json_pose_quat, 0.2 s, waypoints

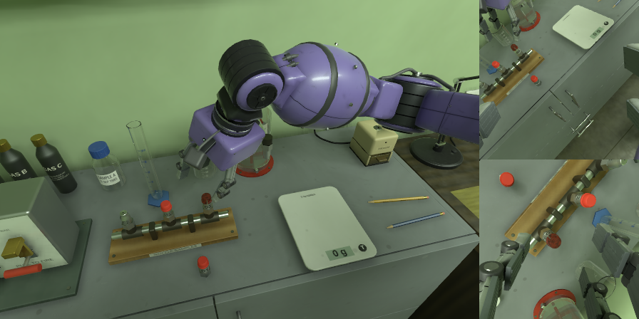R 606 -148 1071, 39 3 -92, 90 -23 37, 64. L 384 120 1203, 22 -75 -63, -98 -18 -13, 128. Camera 334 137 1456, 42 -62 -66, -84 -54 -3
{"right": {"position": [0.606, -0.148, 1.071], "rotation": [0.110, 0.765, 0.613, 0.165], "gripper": 0.064}, "left": {"position": [0.384, 0.120, 1.203], "rotation": [0.228, 0.674, -0.600, 0.367], "gripper": 0.128}}

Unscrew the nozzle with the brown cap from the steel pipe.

{"right": {"position": [0.620, -0.152, 1.048], "rotation": [0.049, 0.806, 0.573, 0.142], "gripper": 0.039}}
